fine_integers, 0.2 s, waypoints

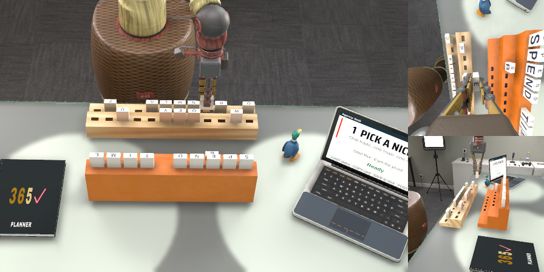R 543 172 205, -1 0 -100, 100 -6 -1, 15. Camera 1821 -1 1590, -63 9 -77, 8 100 4
54323,17218,20548,-22882,-21471,79,1480

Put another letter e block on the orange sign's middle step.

58956,15896,21946,-22918,-21501,54,796
